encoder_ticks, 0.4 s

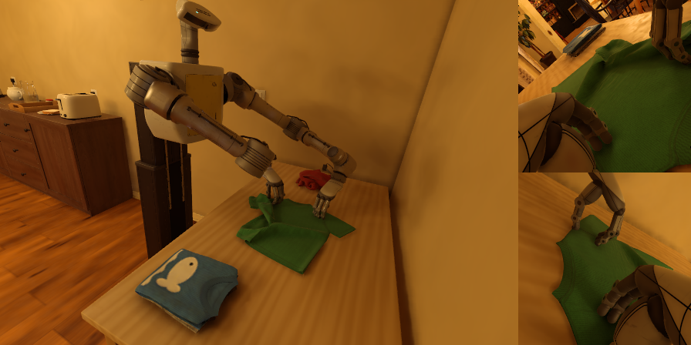R joints 67 -4 -104 102 41 -111 154, 394 150 777, 2 -2 -100, 88 -47 2, 45, tips 14 20 134, 25 82 135, 6 82 135, -11 83 131. L joints 47 40 -53 83 97 -70 -69, 614 157 776, 0 -2 -100, 27 96 -2, 46, tips 14 -20 134, 25 -81 135, 7 -81 135, -11 -83 131. Torso joints 743. Base. Camera 715 -770 1313, -37 84 -39, 90 43 8
2806,2007,869,3214,2519,781,3802,45,14,20,134,25,82,135,6,82,135,-11,83,131,2584,2506,1446,2989,3147,1251,1259,46,14,-20,134,25,-81,135,7,-81,135,-11,-83,131,743,0,0,2048

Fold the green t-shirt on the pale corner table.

2805,2009,868,3212,2516,784,3800,38,14,31,132,24,76,135,6,79,135,-11,77,131,2583,2503,1445,2986,3144,1253,1259,38,14,-29,132,24,-76,135,7,-79,134,-11,-78,131,743,0,0,2048
